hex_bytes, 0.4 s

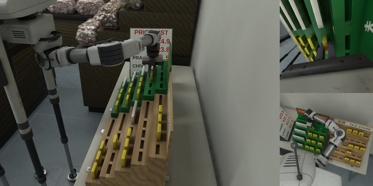R 86 578 1106, 1 100 0, 99 -1 -11, 11. Base. Camera 783, 2 54 84, 100 -3 0

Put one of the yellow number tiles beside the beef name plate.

7F98038057FF7FF80ECD0800800800
